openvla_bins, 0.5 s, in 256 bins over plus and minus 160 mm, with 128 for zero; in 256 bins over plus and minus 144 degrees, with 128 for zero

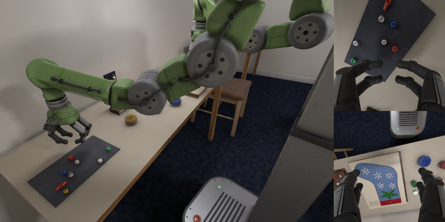R 173 -287 946, 2 83 55, -67 42 -61, 126, tips 18 -74 147, 18 74 147, -18 74 147, -18 -74 147. L -335 106 631, 3 83 55, -100 2 3, 26, tips 18 21 131, 18 -21 131, -18 -21 130, -18 21 130. Base. Camera 495, -2 -83 -55

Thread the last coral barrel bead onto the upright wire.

128 128 128 128 128 128 255 128 128 128 128 128 128 128 128 128 128 128 128 119 153 129 128 126 126 52 128 128 128 128 128 128 128 128 128 128 128 128 128 128 128
